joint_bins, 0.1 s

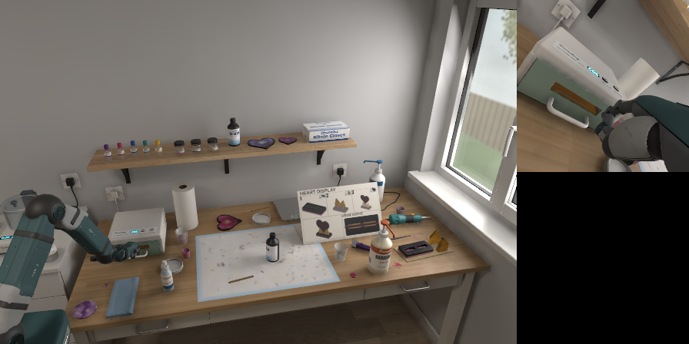R joints -69 41 113 -26 0, 259 567 90, 9 24 -97, 34 90 25, 0, tips 33 78 94, 29 110 121, 5 40 64. Torso joints 611. Base. Camera 656 -727 1121, 10 89 -45, 99 -12 -2

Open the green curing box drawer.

126 128 130 122 128 0 128 128 128 128 128 128 128 128 128 128 128 128 128
